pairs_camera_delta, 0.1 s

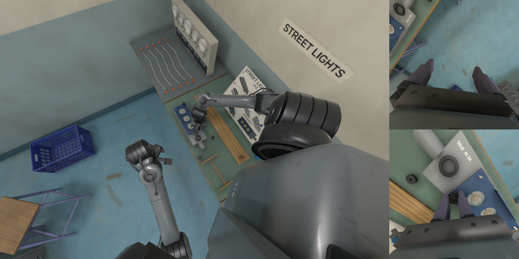R 27 -12 932, 0 35 94, -100 -3 1, 23. L -184 148 659, 0 35 94, -42 85 -32, 94. Base. Camera 1725, 0 -35 -94

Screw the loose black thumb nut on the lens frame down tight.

R: position x=-2 y=+0 z=+0 rotation rx=+0.0 ry=+0.1 rz=+0.4 grip=+15 | L: position x=-1 y=+0 z=+0 | base forward=+0 left=+0 turn_left=+0.0
